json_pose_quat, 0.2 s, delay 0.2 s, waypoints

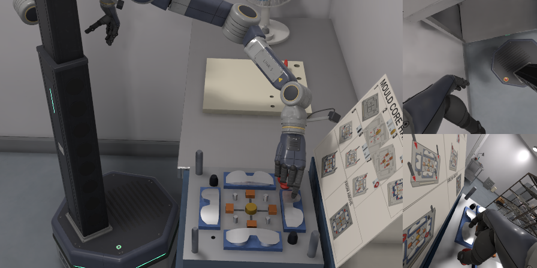R 189 -794 85, -9 -12 -99, -65 -74 15, 41, tips 15 5 124, 15 79 125, 6 43 74, -10 40 66, -22 39 60. L 117 258 63, -67 14 -73, -74 -9 66, 96, tips 15 12 123, 21 -106 124, 4 -106 125, -13 -107 122, -28 -104 102. Base. Camera -599 -1545 1087, 43 66 -62, 84 -54 1
{"right": {"position": [0.189, -0.794, 0.085], "rotation": [0.073, 0.934, -0.350, -0.023], "gripper": 0.041, "thumb": [0.015, 0.005, 0.124], "index": [0.015, 0.079, 0.125], "middle": [0.006, 0.043, 0.074], "ring": [-0.010, 0.040, 0.066], "little": [-0.022, 0.039, 0.060]}, "left": {"position": [0.117, 0.258, 0.063], "rotation": [0.195, 0.671, -0.645, -0.309], "gripper": 0.096, "thumb": [0.015, 0.012, 0.123], "index": [0.021, -0.106, 0.124], "middle": [0.004, -0.106, 0.125], "ring": [-0.013, -0.107, 0.122], "little": [-0.028, -0.104, 0.102]}, "base": [0.000, 0.000, 0.000]}

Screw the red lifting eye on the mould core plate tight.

{"right": {"position": [0.184, -0.797, 0.085], "rotation": [0.072, 0.934, -0.350, -0.031], "gripper": 0.023, "thumb": [0.015, 0.034, 0.121]}, "left": {"position": [0.116, 0.257, 0.063], "rotation": [0.198, 0.673, -0.645, -0.302]}, "base": [-0.001, -0.001, -0.001]}
